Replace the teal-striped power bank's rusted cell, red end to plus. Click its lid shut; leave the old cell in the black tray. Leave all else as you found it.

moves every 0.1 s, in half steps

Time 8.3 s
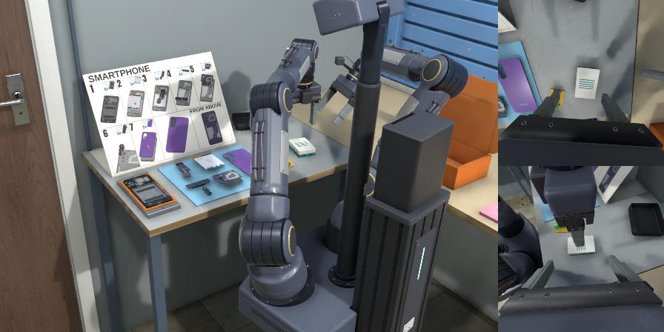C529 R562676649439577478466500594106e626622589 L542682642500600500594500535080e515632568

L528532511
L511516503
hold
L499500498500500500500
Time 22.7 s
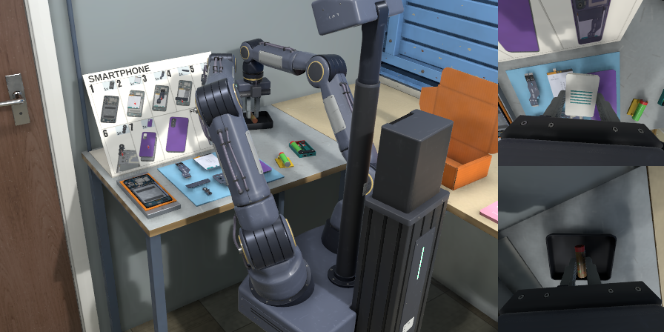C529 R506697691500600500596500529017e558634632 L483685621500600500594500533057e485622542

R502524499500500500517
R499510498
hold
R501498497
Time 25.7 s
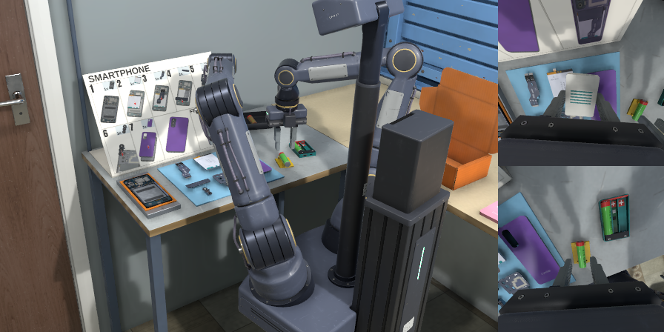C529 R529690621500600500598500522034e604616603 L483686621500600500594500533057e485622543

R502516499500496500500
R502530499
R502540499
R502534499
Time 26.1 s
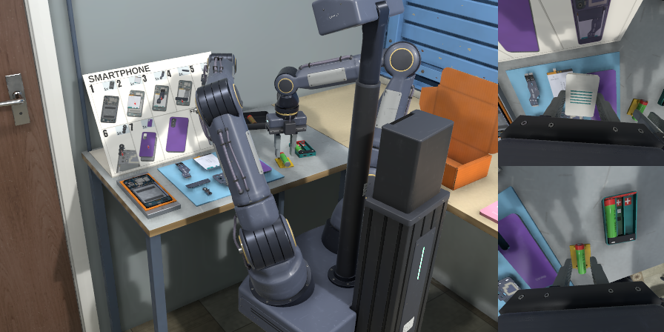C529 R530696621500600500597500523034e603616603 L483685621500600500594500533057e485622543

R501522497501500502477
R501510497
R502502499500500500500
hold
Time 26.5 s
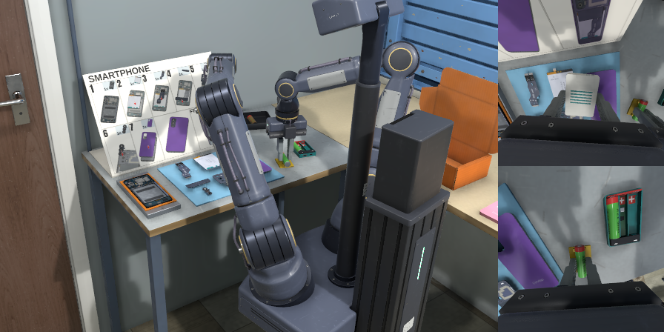C529 R530699621500600500597500523018e602616604 L483685621500600500594500533057e485622543

hold
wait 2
R499486498500500500490
R500472500
R504454502501498502500
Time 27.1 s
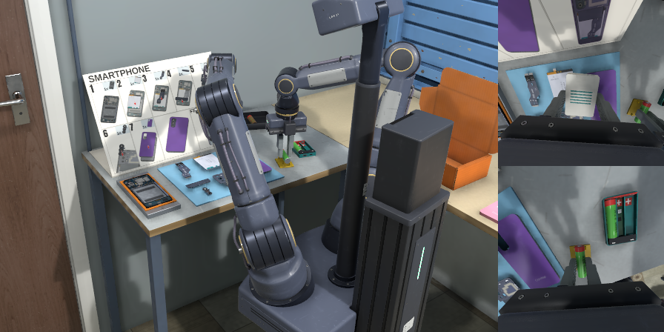C529 R530696621500600500597500523017e603616604 L483686621500600500594500533057e485622543

R512448512503498501500
R529460536508496502500
R548482562511492503500
R566496584514490503500
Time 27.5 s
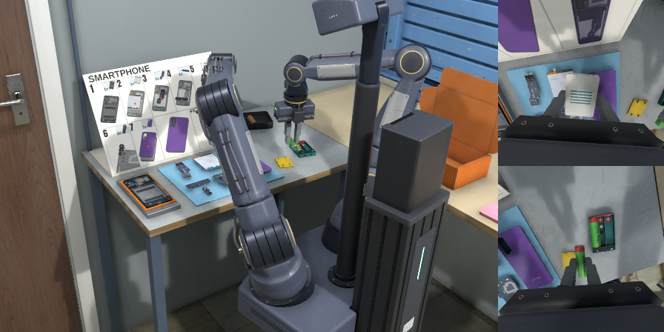C529 R535689628498600504596501527017e610617602 L483685621500600500594500533057e485622543

R572502594517490504500
R560506578517492504500
R543506555511492503500
R521504527507496500500
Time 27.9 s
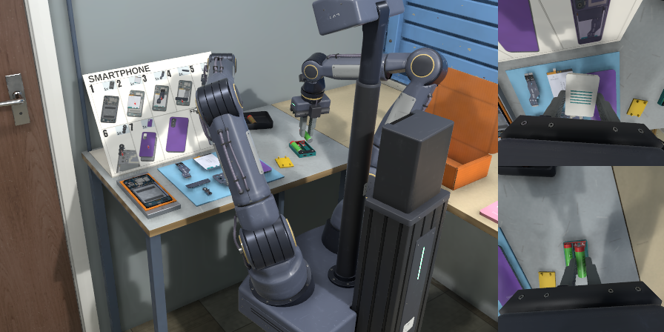C529 R548690645495599514594500533017e618619599 L483685621500600500594500533057e485622543

R509500511
hold
hold
hold
R500506496
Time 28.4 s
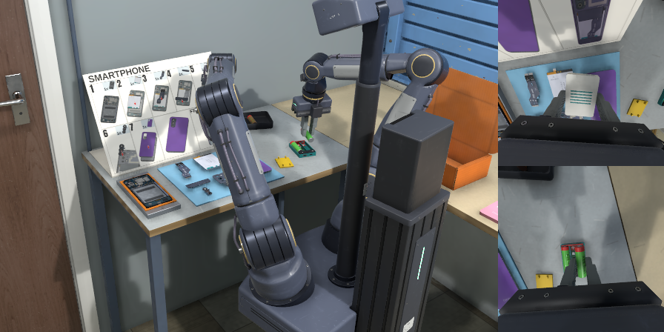C529 R549691646495599515594500533017e618619598 L483685621500600500594500533057e485622543

R500514496
R501524497
R501528497
R501524497
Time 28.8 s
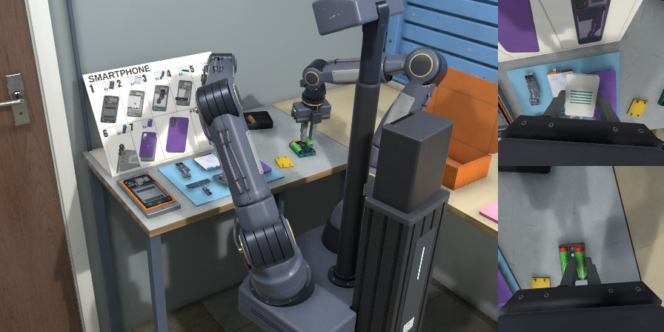C529 R549696646495599515594500533017e617619598 L483686621500600500594500533057e485622543

R501514494
R501504494
R502500492
R503502493496500500500
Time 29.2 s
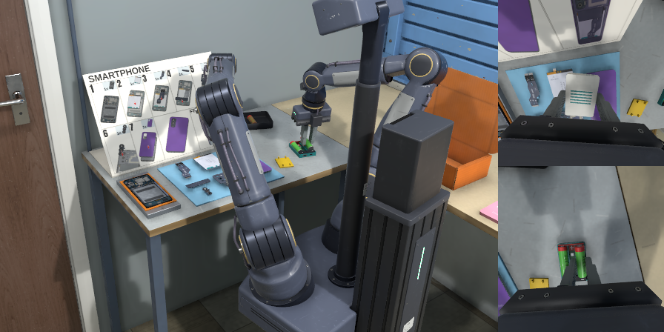C529 R549697645495599515594500533017e617619598 L483685621500600500594500533057e485622543

R501504494492500498500
R501508497485500495500
R501512497481500493500
R501510497482500494500
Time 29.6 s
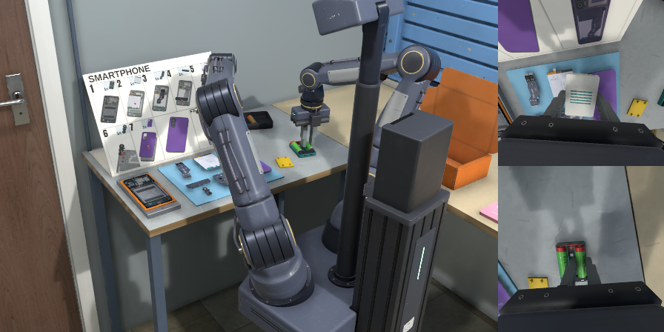C529 R549700645498600504594500533017e613618600 L483686621500600500594500533057e485622543

R501506497488500496510
R501502497494500499506
R499500498499500498500
hold
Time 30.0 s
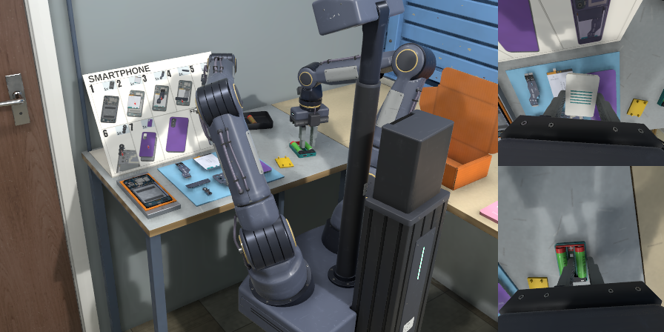C529 R549700645500600500594500533025e610617601 L483685621500600500594500533057e485622543

hold
R502498499
R502496499 L503498498
R501484497 L517498504
R501468497 L536498513503500501500
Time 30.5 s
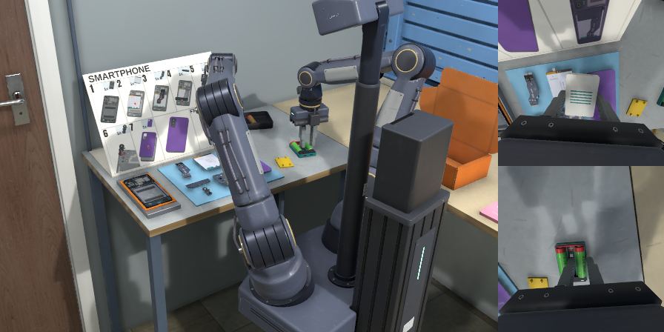C529 R549699645500600500594500533023e610617601 L484685621500600500594500533057e486622543

R506448501 L568498524506500501500
R515434509500500500537 L595500533507500503500
R539440525 L614498540507502503500
R567458544 L623500544508502502500
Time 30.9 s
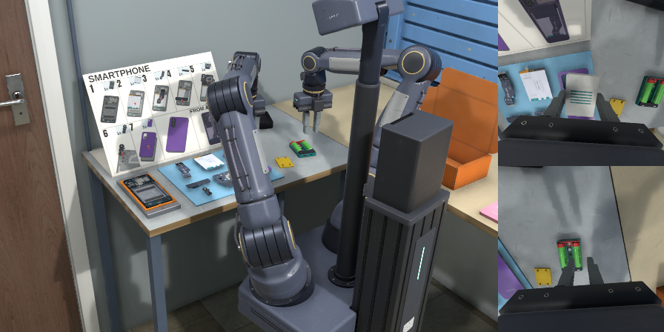C529 R553688647500600500594500533023e614618600 L502685628498600504594501533057e492622548

R588480559 L623502544508500502500e547514546
R603492568 L620506543508500502500e552518550
R604500570 L606512538506500501500
R598500564 L586514529506500501500
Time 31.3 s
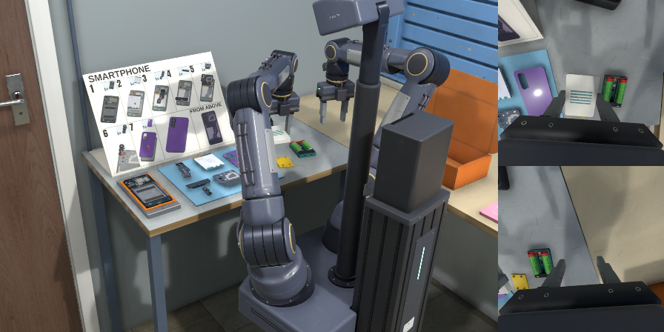C529 R572685661499600500594501533060e617619597 L527687637496600508594501533057e503626558

R578498551 L554512519
R551498534 L523508507
R527498517
hold
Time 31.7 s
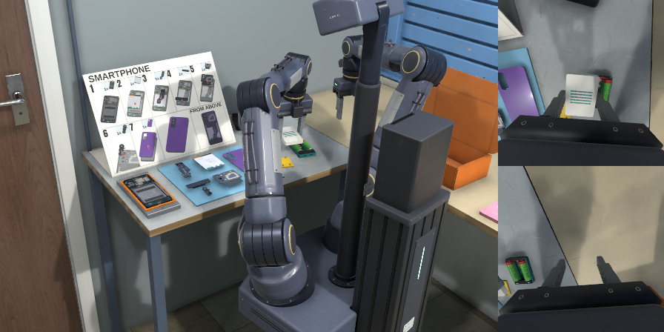C529 R584685669500600500594500533060e615618597 L534689640496599510594500533057e508627561

hold
hold
L509500499
L524500501
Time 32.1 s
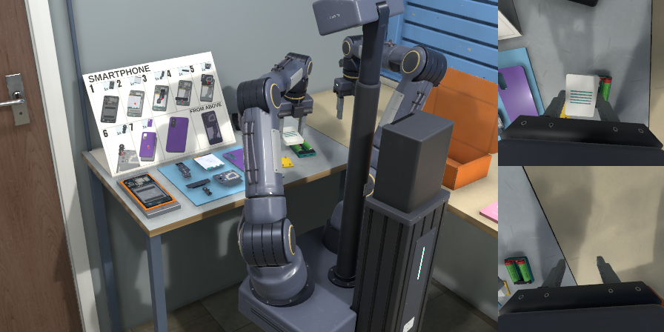C529 R584685669500600500594500533060e615618597 L535689640496599510594500533057e508627561

L542500503500502500500
L551500504
L544506503502502499500
L530514503
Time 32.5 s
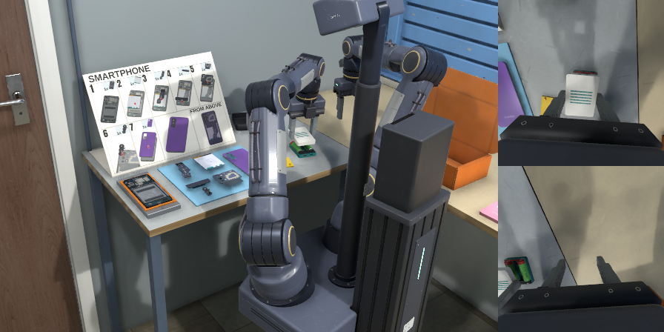C529 R585685669500600500594500533060e615618597 L544690641497599510595500532057e513629564

L513524499
L503530498
L499528498
L499522498
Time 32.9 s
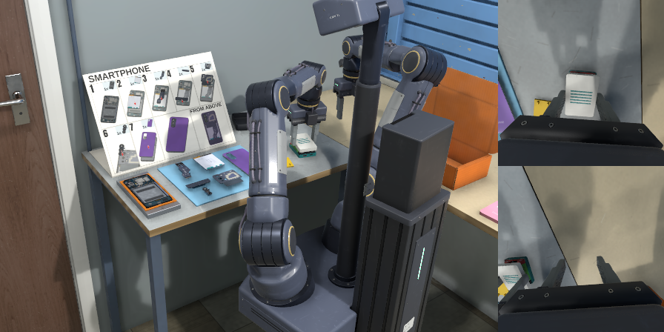C529 R584685669500600500594500533060e615618597 L545696641497599510595500532057e513630565

L499514498
hold
L498500501
L499498503
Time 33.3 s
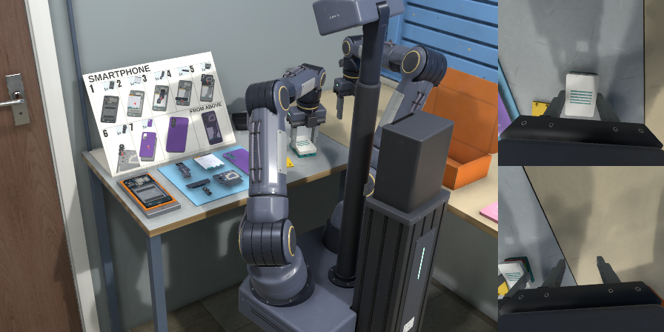C529 R584685669500600500594500533060e615618597 L545698641497599510595500532057e513630565

L499500503497500499500
L498502501492500498500
L498504501488500496500
L498504501485500495500
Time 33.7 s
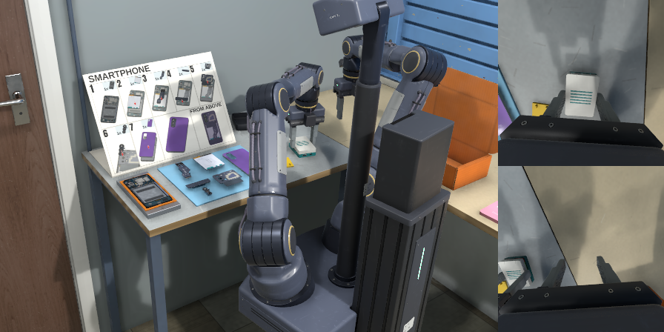C529 R584685669500600500594500533060e615618597 L545698642498600505595500532057e513633568

L500504500491500496500
L501504497
L501508497500500500500
L501514497
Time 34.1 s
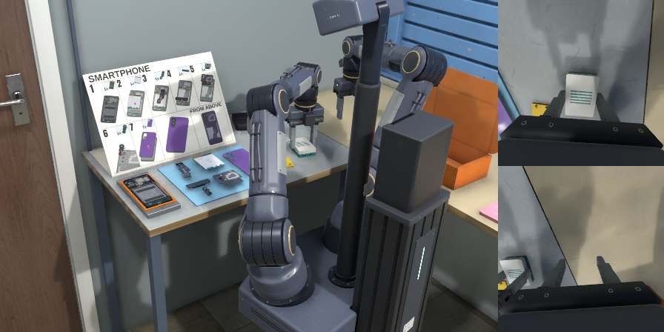C529 R584685669500600500594500533060e615618597 L545699643500600501595500532057e514635571

L501516497
L499518498
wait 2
L501510497500500500520
L501504497
L501502497
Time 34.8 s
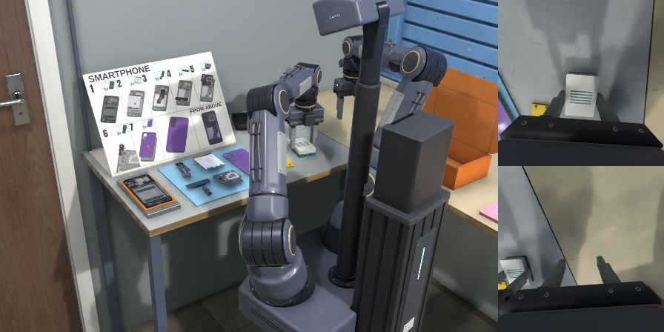C529 R584685669500600500594500533060e615618597 L545699643500600500595500532057e514635571

L501500497
hold
L499496498500500500500
hold
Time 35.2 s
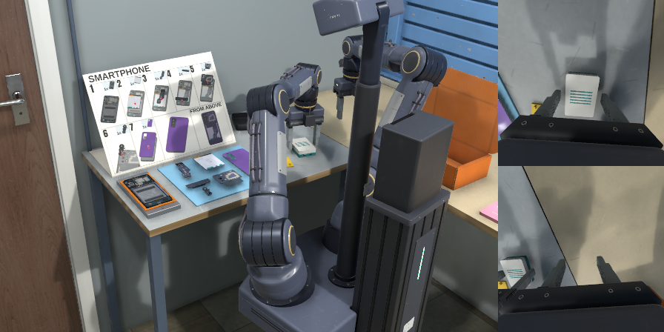C529 R584685669500600500594500533060e615618597 L545699643500600500595500532077e514635571

L499496498
L500484496
L501464497500500500533
L501432497
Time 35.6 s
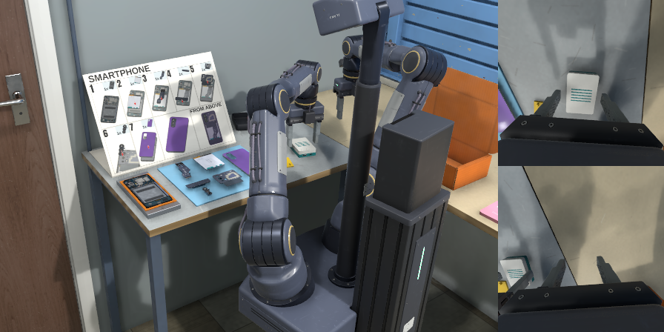C529 R584685669500600500594500533060e615618597 L545696643500600500595500532077e514634570

L501410497
L501406497
L501422497
L499452498
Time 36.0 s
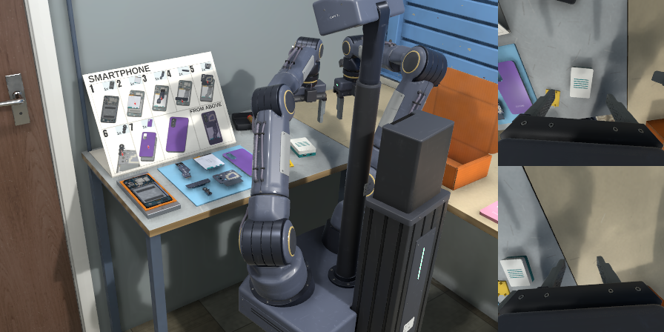C529 R584685669500600500594500533060e615618597 L545678643500600500595500532106e518635571

L501478497
L499492498
hold
hold
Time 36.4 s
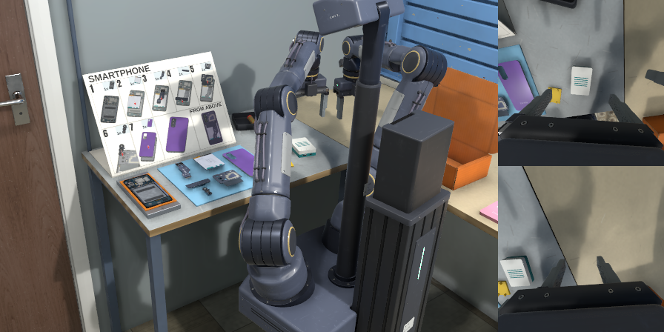C529 R584685669500600500594500533060e615618597 L545675643500600500595500532110e519636571

L500500496
hold
hold
hold
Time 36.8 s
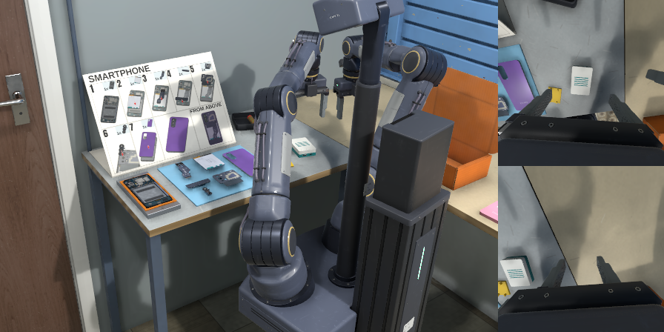C529 R584685669500600500594500533060e615618597 L545676643500600500595500532110e518635571

hold
hold
hold
hold
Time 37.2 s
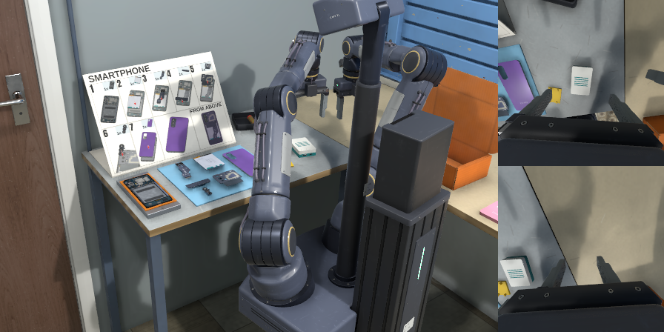C529 R584685669500600500594500533060e615618597 L545676643500600500595500532110e518635571

hold
hold
hold
hold
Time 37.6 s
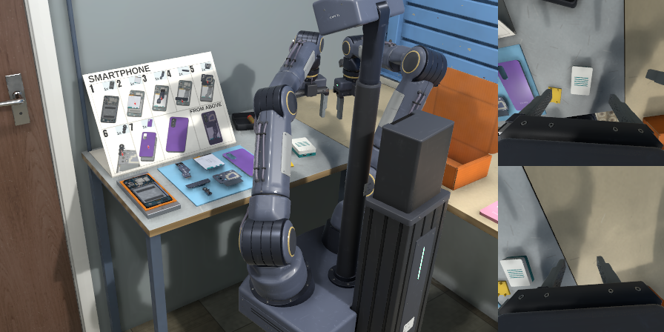C529 R584685669500600500594500533060e615618597 L545676643500600500595500532110e518635571

done
